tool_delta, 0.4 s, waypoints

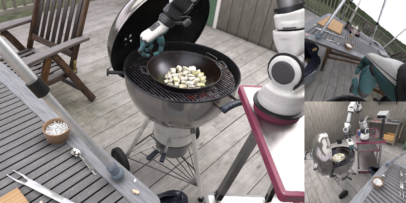R 22 564 1033, -1 100 0, -93 -1 -38, 6, tips 17 31 105, 18 60 106, 6 43 73, -10 40 65. Camera 1508, 3 60 80, 100 -5 0

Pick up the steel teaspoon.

R588608544498500484505t500498502i500504502m500500501r500500501
